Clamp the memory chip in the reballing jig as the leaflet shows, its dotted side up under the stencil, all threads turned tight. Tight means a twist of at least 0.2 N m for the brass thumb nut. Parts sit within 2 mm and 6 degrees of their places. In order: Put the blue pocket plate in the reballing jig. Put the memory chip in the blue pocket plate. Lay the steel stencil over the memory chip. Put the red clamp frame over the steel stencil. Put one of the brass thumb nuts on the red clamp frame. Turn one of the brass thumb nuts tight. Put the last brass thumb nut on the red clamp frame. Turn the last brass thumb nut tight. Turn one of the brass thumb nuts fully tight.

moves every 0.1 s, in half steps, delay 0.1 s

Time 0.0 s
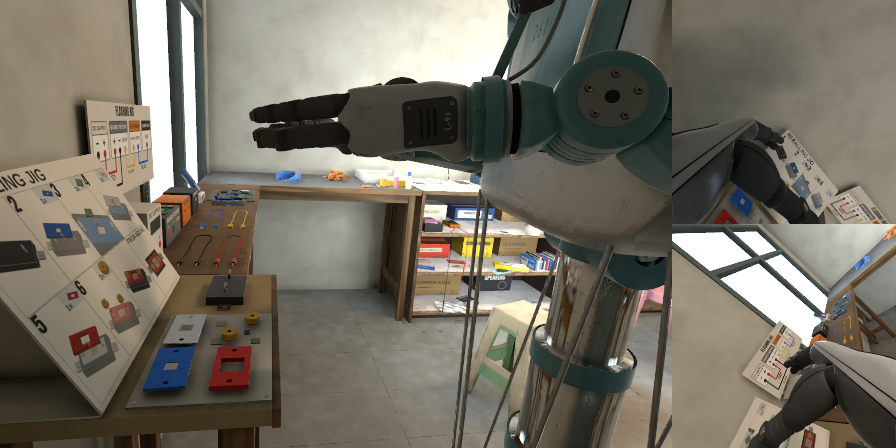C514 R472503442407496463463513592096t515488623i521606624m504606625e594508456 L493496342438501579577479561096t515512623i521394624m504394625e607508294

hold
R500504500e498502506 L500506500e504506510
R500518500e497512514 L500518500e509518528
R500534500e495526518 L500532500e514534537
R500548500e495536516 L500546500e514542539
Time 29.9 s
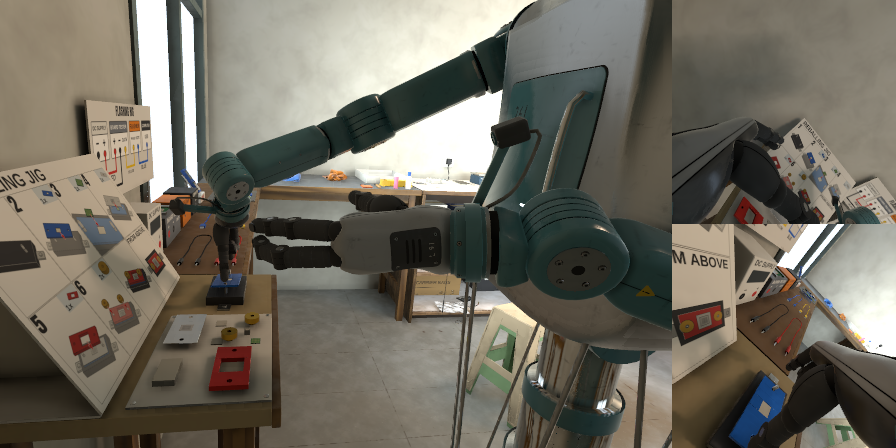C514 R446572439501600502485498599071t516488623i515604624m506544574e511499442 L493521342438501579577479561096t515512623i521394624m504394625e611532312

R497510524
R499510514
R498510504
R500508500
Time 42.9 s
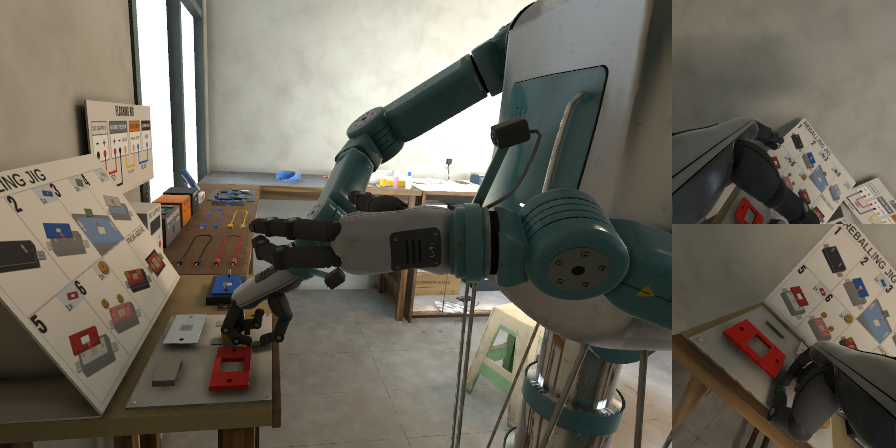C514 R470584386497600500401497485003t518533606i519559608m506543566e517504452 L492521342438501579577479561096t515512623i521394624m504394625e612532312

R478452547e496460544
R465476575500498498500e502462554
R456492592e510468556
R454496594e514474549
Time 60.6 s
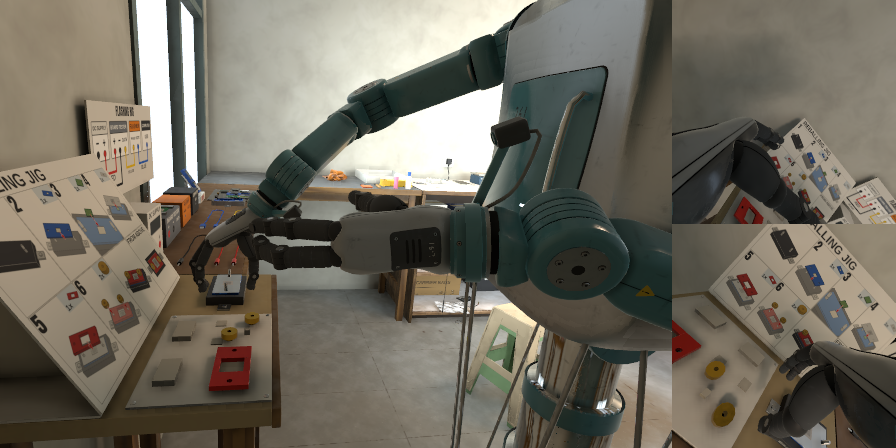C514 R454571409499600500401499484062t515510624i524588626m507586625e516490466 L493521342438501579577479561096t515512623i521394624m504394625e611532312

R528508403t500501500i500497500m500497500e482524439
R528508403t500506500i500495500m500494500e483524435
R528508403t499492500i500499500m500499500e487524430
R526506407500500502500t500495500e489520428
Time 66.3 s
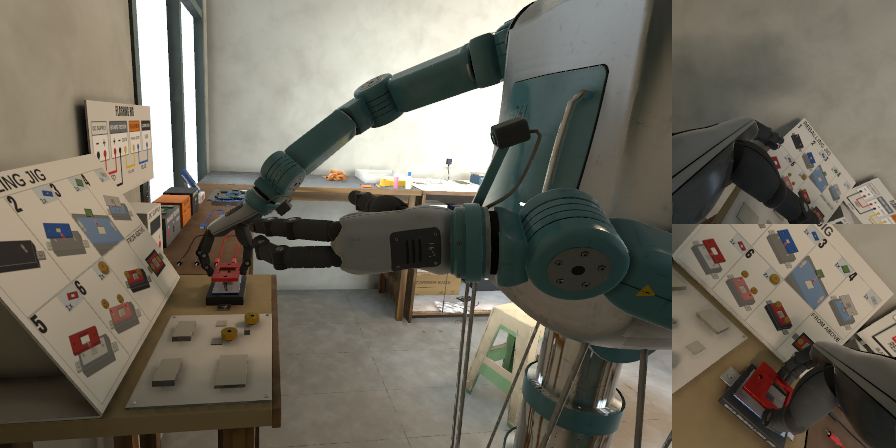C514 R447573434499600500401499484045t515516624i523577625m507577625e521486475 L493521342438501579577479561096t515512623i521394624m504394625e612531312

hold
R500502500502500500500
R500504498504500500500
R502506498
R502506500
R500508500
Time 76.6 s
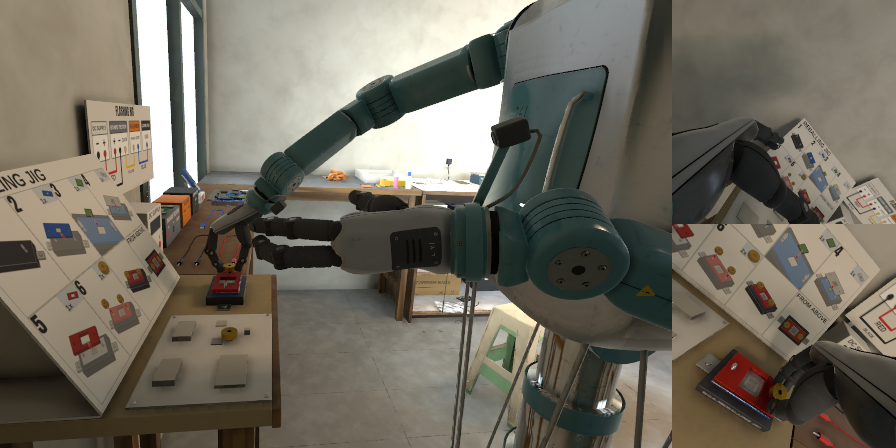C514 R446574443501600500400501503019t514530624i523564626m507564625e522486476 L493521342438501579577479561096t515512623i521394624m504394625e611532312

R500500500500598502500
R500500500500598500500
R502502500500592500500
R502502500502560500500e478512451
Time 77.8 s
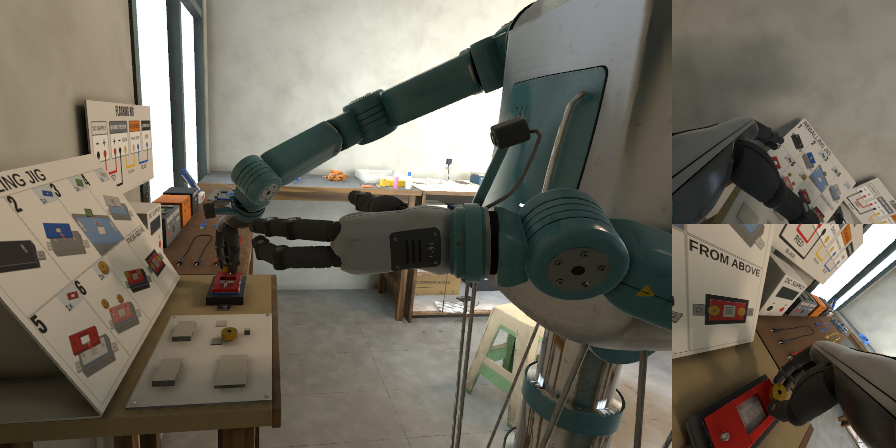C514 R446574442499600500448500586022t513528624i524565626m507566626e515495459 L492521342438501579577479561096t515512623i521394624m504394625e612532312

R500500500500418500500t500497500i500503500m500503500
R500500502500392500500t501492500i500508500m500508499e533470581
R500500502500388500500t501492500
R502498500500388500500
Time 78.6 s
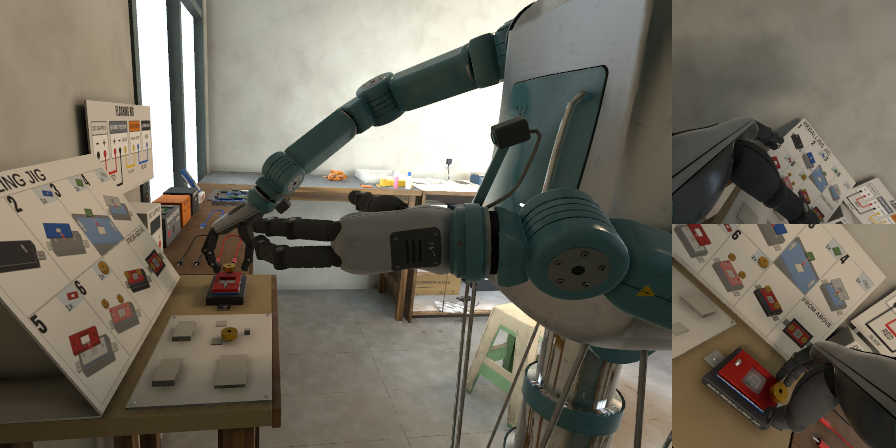C514 R447574443500600500401500485040t515519624i524574626m507575625e522485477 L492521342438501579577479561096t515512623i521394624m504394625e611532312

R526500549
R538502539500500500500
R548504508i499493499
R543502462i499490499
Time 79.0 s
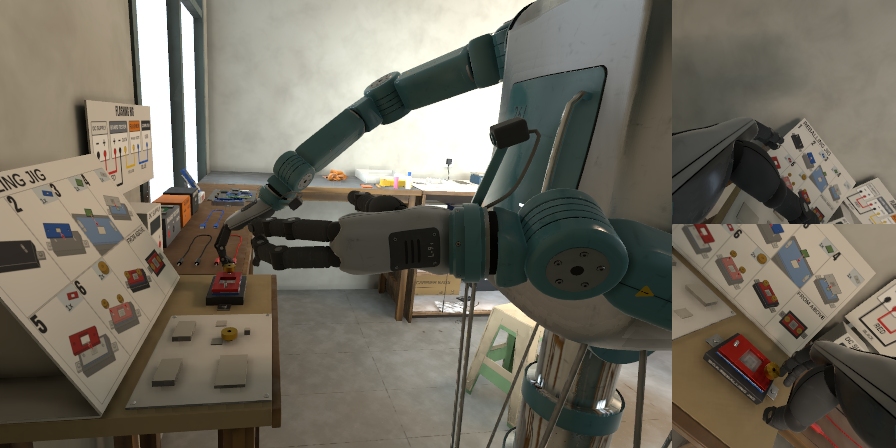C514 R452574450499600500401499485044t515519624i523581626m507575625e527484483 L492521342438501579577479561096t515512623i521394624m504394625e611532312

R525500429i501491499
R495500424
R470502443i501501500
R456506492i500503500m501509503e467496469
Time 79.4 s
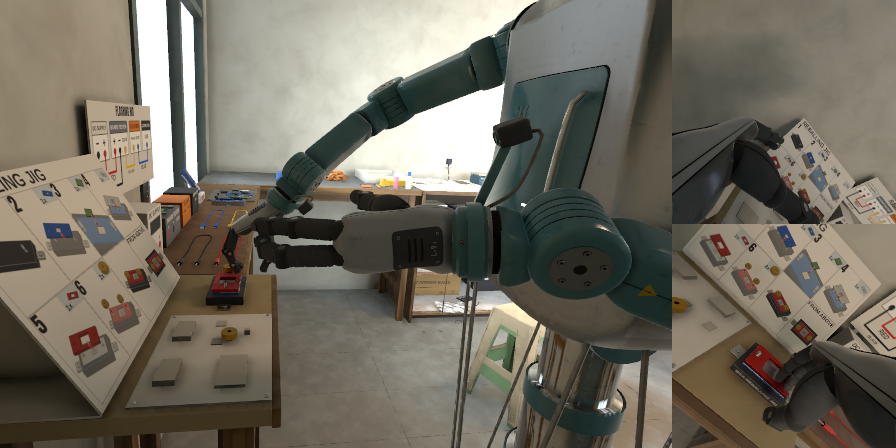C514 R456573439499600500401499485035t515519624i524571625m506567622e529486483 L493521342438501579577479561096t515512623i521394624m504394625e611532312

R455506538m501510504
R479504569m500509503
R505504578m499503501
R532502547m499499500
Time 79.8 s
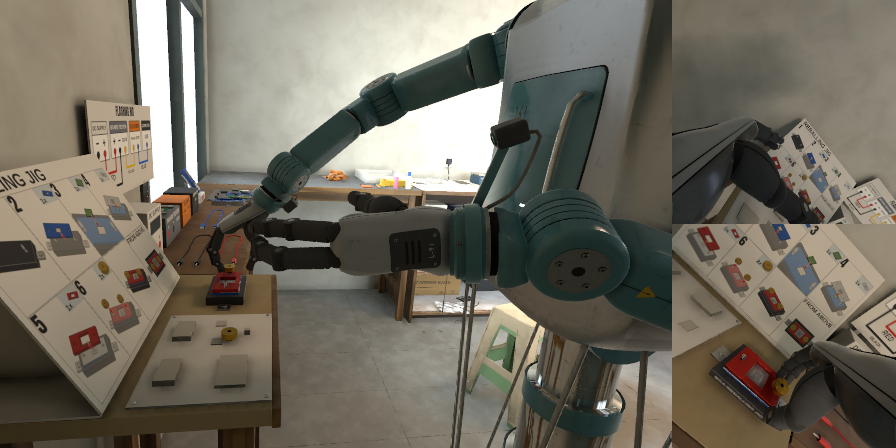C514 R449574445500600499401499484045t515519624i525579625m507578626e524485480 L492521342438501579577479561096t515512623i521394624m504394625e612532312

R546504510i499492500m499497499
R541502462i500490500m499496499
R523502429i501492500m500497499
R495500424i502497500
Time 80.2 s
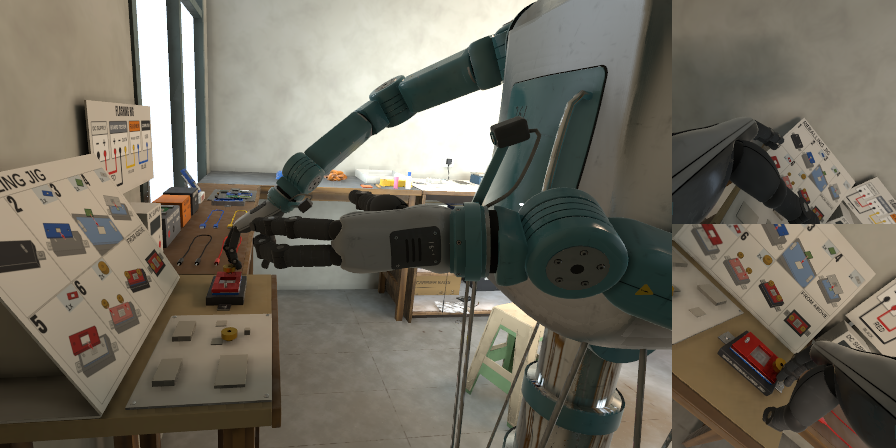C514 R457574446500600500401500485039t515519624i523571625m506575625e530485485 L493521343438501579577479560096t515512623i521394624m504394625e611532312

R470502443i501501500e464506463
R456506490i500503500m502509503e467496469
R455506536i500503500m501511503e477490483
R479506569m500510503e498486506
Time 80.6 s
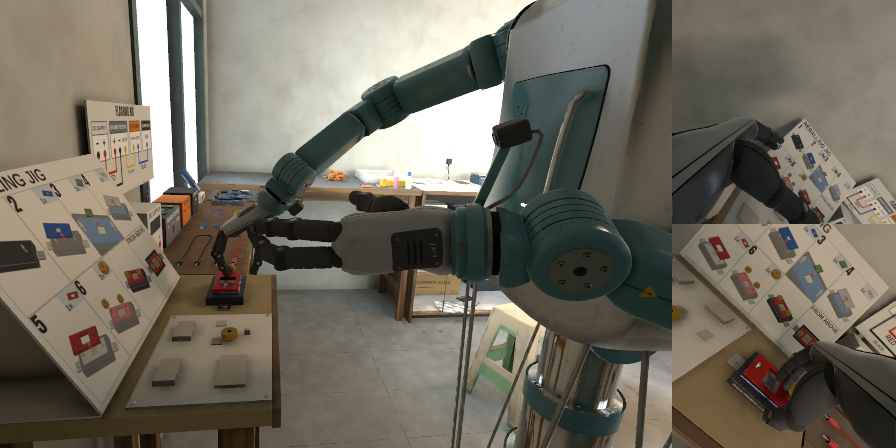C514 R451574438500600499401499484038t515519624i524573625m508571624e525487480 L493521342438501579577479561096t515512623i521394624m504394625e612532312

R505504580m499504501
R532502547m499500500
R548504510i498492499m499497499
R540502460i499490499m499496499
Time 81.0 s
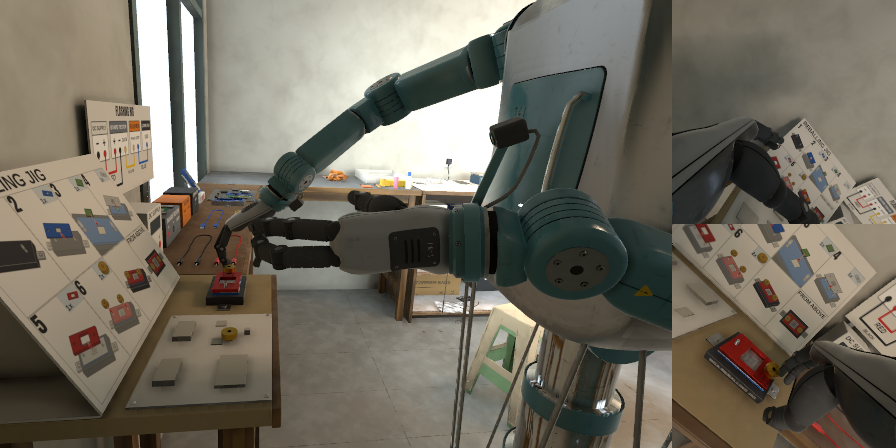C514 R453574450500600500401500485046t515519624i523581626m507579626e527484483 L492521342438501579577479561096t515512623i521394624m504394625e611532312

R523500429i501492499
R491500428m500498500
R470504445i501501501
R456506490i500503501m502510503
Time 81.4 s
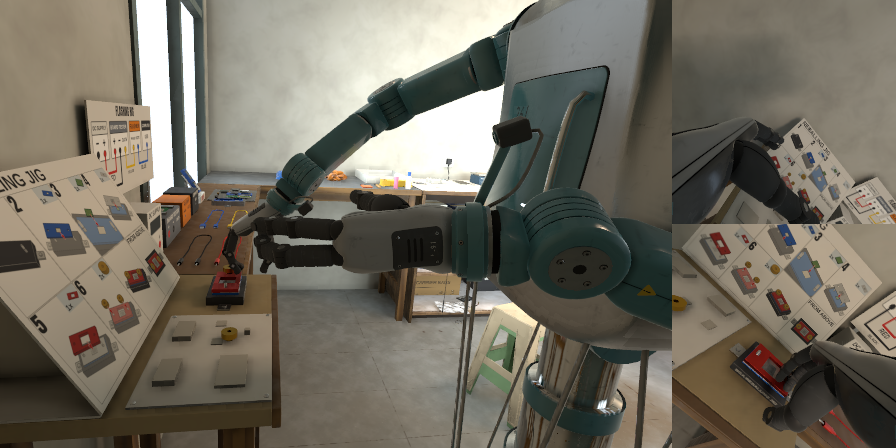C514 R456574439499600500401499485034t515519624i524571625m505565622e529487483 L493521342438501579577479561096t515512623i521394624m504394625e611532312

R455506534m501512504
R470504543i500502500m501512503
R487504533m499506501e492490496
Rm499500500
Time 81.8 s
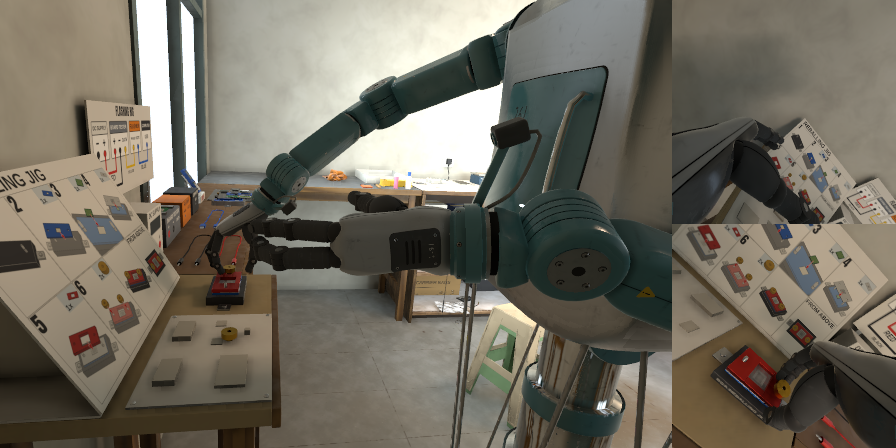C514 R449575443500600500401500484042t515519624i524575626m507578626e524487479 L492521342438501579577479561096t515512623i521394624m504394625e612532312

Rm499497499
Rm499495499
Ri500499500
hold
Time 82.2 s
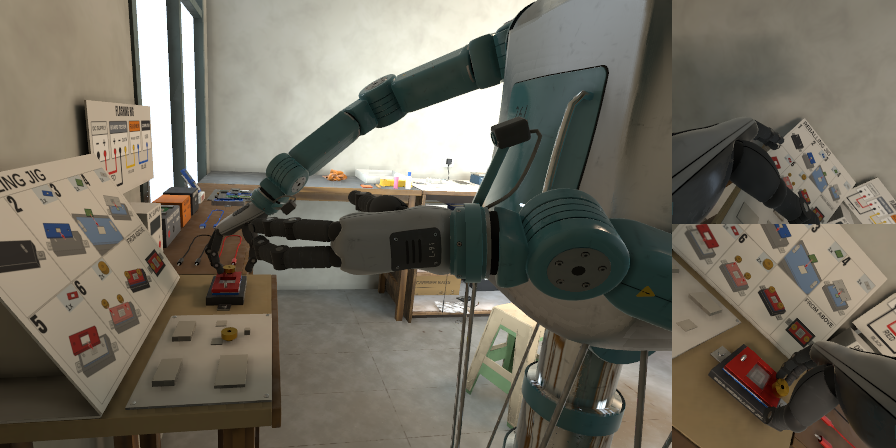C514 R448575443500600500401500484042t515519624i524575626m506576626e524486479 L492521342438501579577479561096t515512623i521394624m504394625e611532312

R505500514i500498500
R512500540m500498500
R526502551i499498499
R547502536i498493499
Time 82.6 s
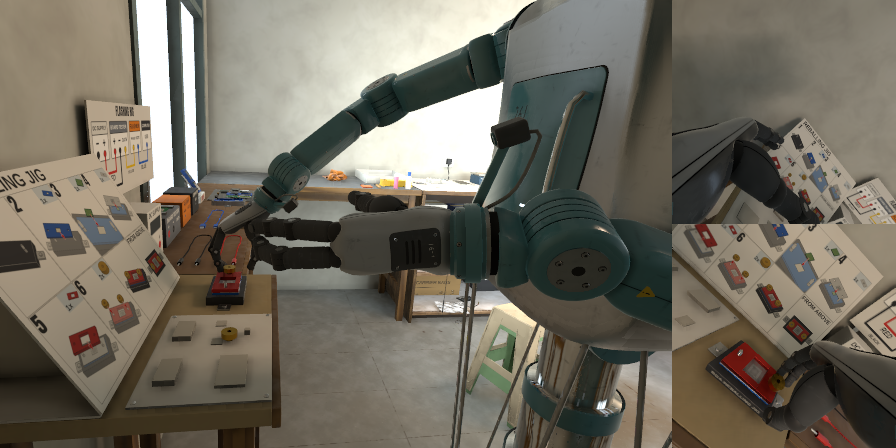C514 R449574447499600500401499484044t515519624i525581626m506574625e525485480 L492521342438501579577479561096t515512623i521394624m504394625e612532312

R558502490i498489499
R545500434i500491499m500501500
R512500411i500498500
R471500423i501502500
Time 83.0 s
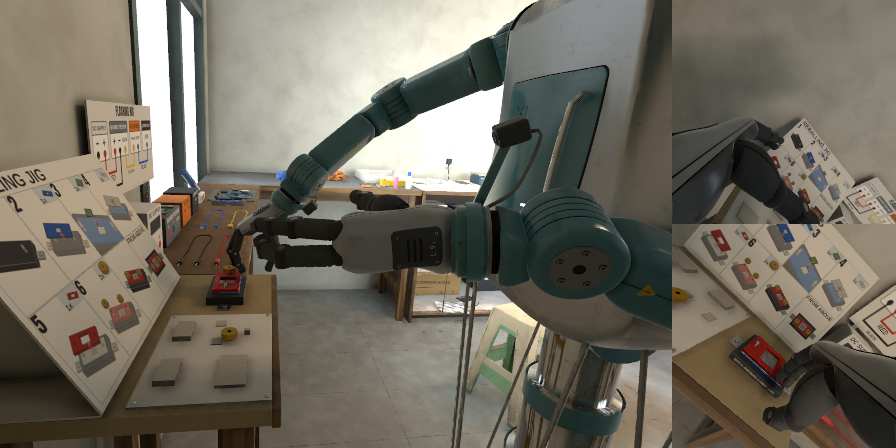C514 R459574442499600500401499485038t515519624i523571625m506572625e531486485 L493521342438501579577479561096t515512623i521394624m504394625e611532312

R443504466e454502454
R435502529e461486468
R450502556500494500500i500501500e477482485
R474500539500484500500e486482493
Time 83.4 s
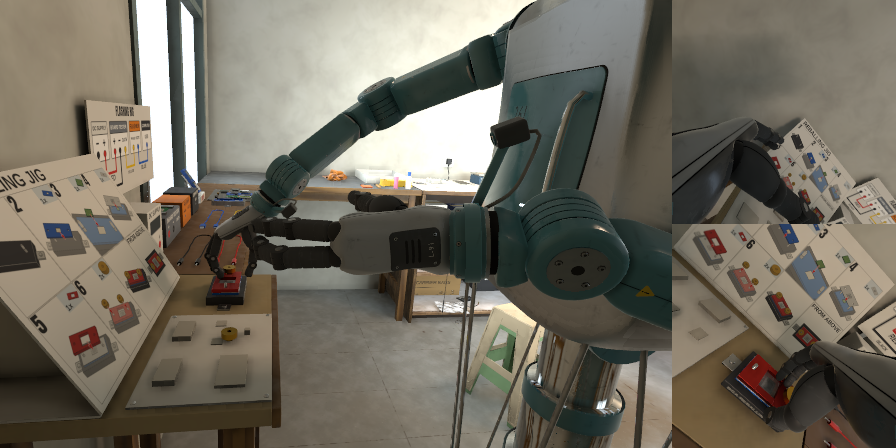C514 R448575440500600500401500484040t515519624i524574625m506575625e523487477 L492521342438501579577479561096t515512623i521394624m504394625e611532312

R492500510500476500500e488480494
R500500500500472500500
R500500500500472500500
R498500502500472500500e492490492
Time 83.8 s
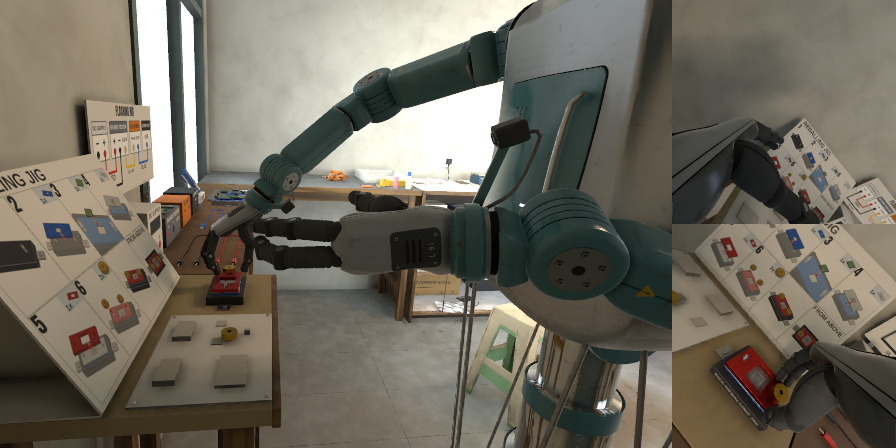C514 R446575443500600500406500467040t515519624i524574625m506575625e520483476 L493521342438501579577479561096t515512623i521394624m504394625e612532312

R498500502500470500500
R500500500500466500500
R502500500500462500500
R500500500500458500500e518550491
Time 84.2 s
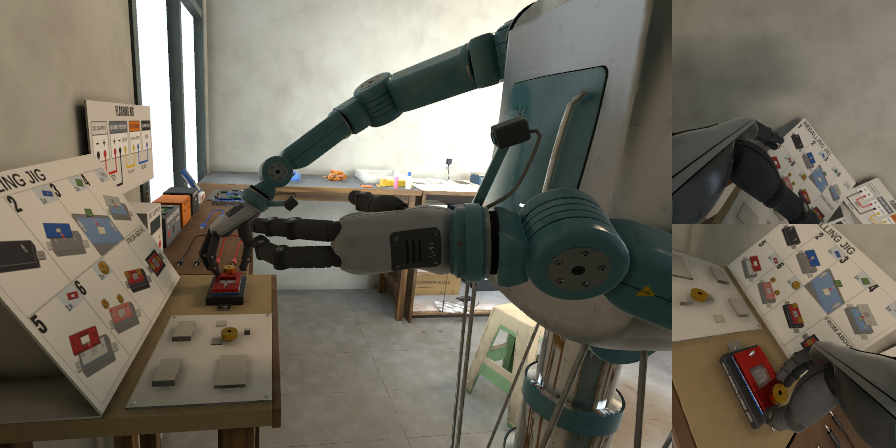C514 R446575443500600500415500447040t515519624i524574625m506575625e521485475 L493521342438501579577479561096t515512623i521394624m504394625e611532312

R500500500500458500500
R500502502500450500500e497542464
R498500502500440502500
R502502500500442500500
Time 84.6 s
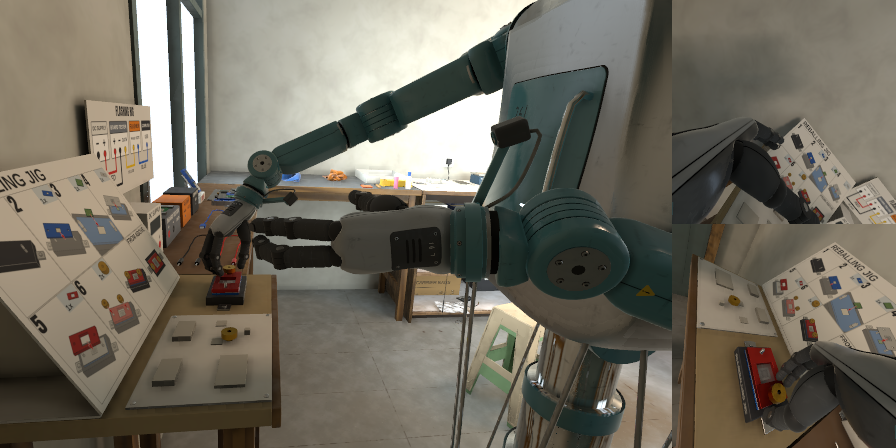C514 R446575443500600500438500422040t515519624i524574625m506575625e522495471 L493521342438501579577479561096t515512623i521394624m504394625e611532312

R500500498500466500500
R500500498
hold
hold
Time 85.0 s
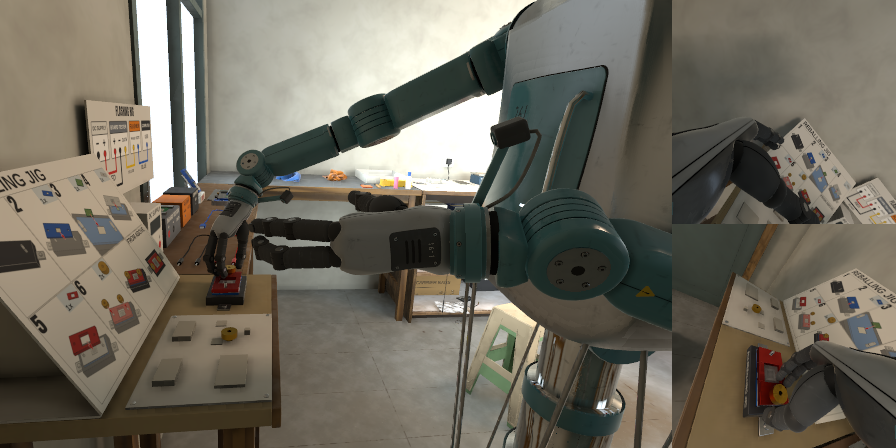C514 R446575443500600499455500411040t515519624i524574625m506575625e517497462 L492521342438501579577479561096t515512623i521394624m504394625e612532312

Rt500502500i500499500m500498500
Rt500508500i500494500m500492500
Rt500512500i500489500m500488500
R500500502500502502500t500512500i500489500m500488500
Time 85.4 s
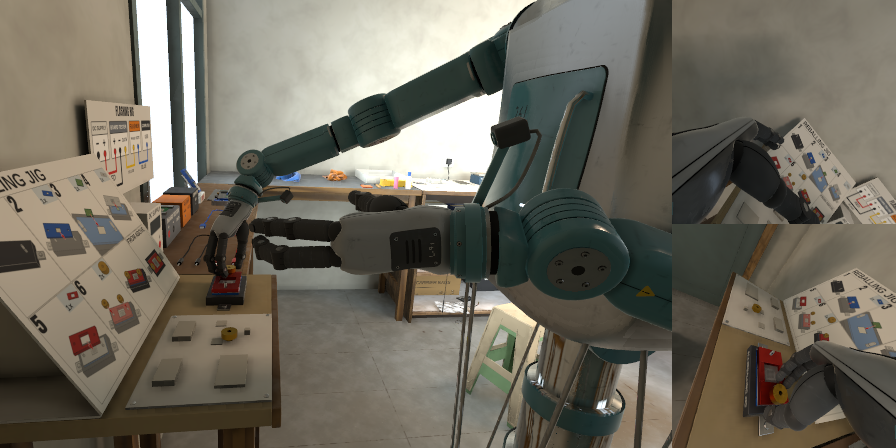C514 R446575443500600500455500411032t515523625i524571625m506570626e517497462 L493521342438501579577479561096t515512623i521394624m504394625e612532312

Rt500511500i500489500
R500500500500504500500t500499499i500498500m500499499
Rt501511496i499496498m500493497
Rt503524491i498491496m500488494
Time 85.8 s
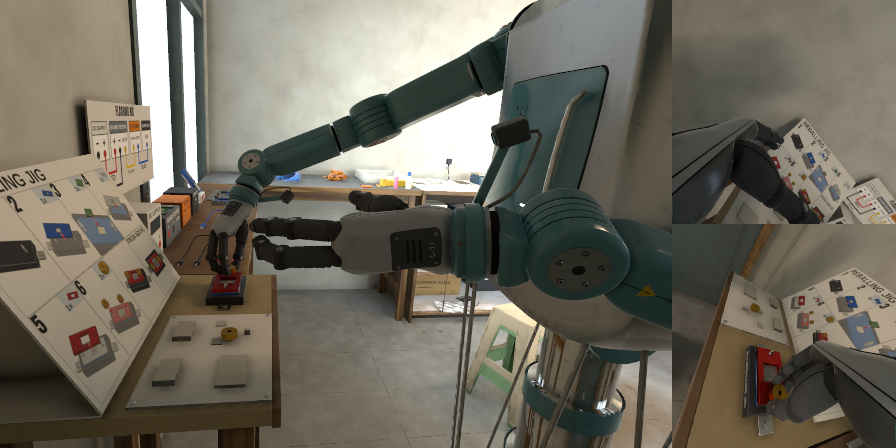C514 R446575443500600500453500412020t515528625i524563626m506564626e518497463 L493521342438501579577479561096t515512623i521394624m504394625e612532312

R500500500500502500500t504533486i497485494m499483492
R500500500500504500500
Ri497485495
R500498500500506500500
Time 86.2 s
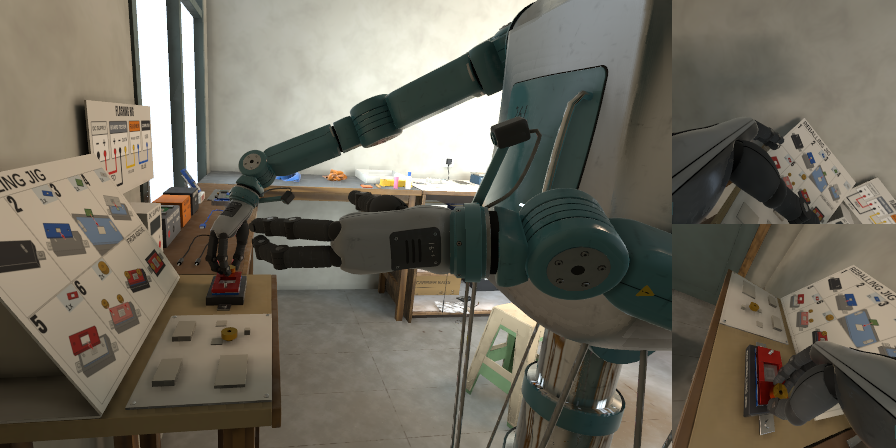C514 R446575443500600500452500412016t515531624i523563625m506563625e519497464 L493521342438501579577479561096t515512623i521394624m504394625e611532312

R498498500500524500500
R498500500502544500500
R500500500500554500500
R500500500500556500500e516470541
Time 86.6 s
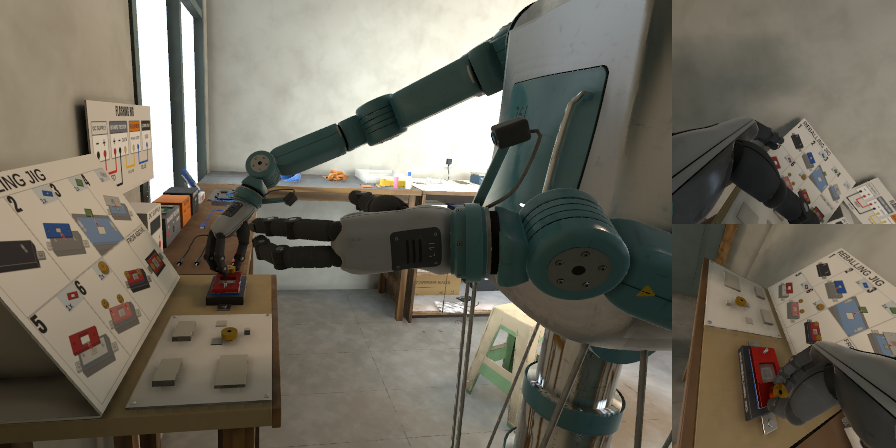C514 R446575443500600501434501425016t516531624i523563625m505563625e522496470 L493521342438501579577479561096t515512623i521394624m504394625e611532312

R500500500500552500500
R500500500498546500500
R502500500498544500500e498478512
R502500498498544500500e506496510
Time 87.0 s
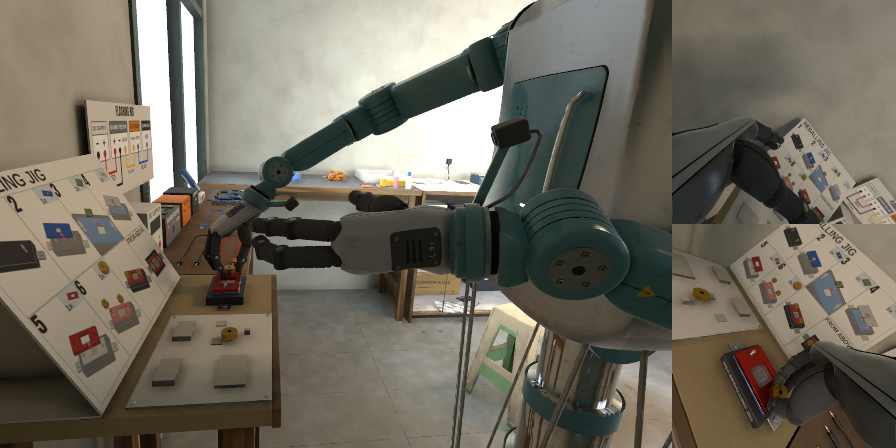C514 R446575443500600500412500452016t516531624i523563625m505563625e524490476 L493521342438501579577479561096t515512623i521394624m504394625e611532312

R500500498500542500500
R500498500500528500500
Rt502530487i498484494
hold
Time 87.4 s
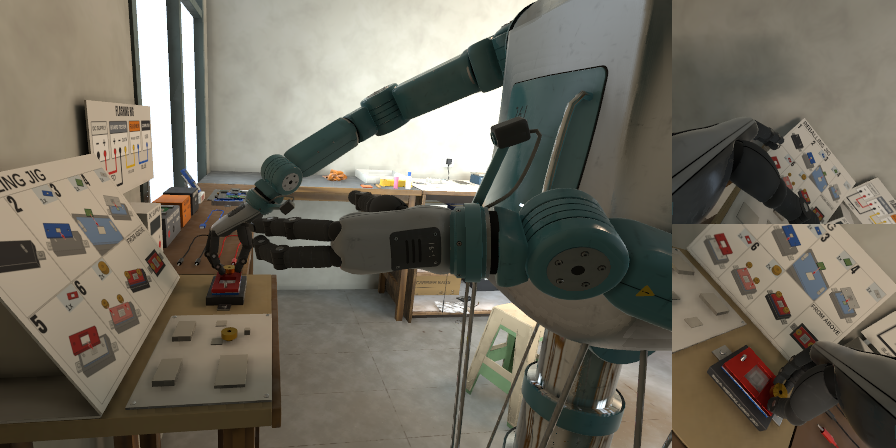C514 R446575443499600500404500474016t516532624i523563625m505563625e525490478 L492521342438501579577479561096t515512623i521394624m504394625e611532312

hold
hold
R500500500500524500500
R500500500500548500500
R500498500500560500500
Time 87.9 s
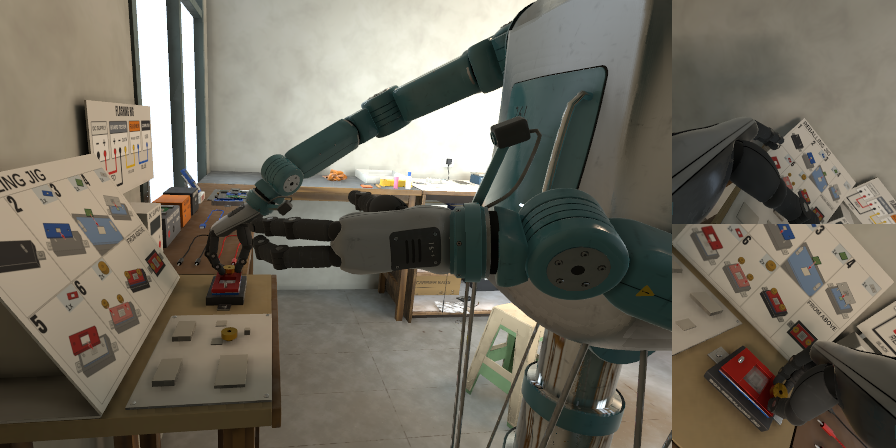C514 R446575443500600500401500485016t515532624i523563625m505563625e525491478 L492521342438501579577479561096t515512623i521394624m504394625e611532312

R500498500500562500500
R500500500500562500500
R500498500500562500500
R500498500500562500500
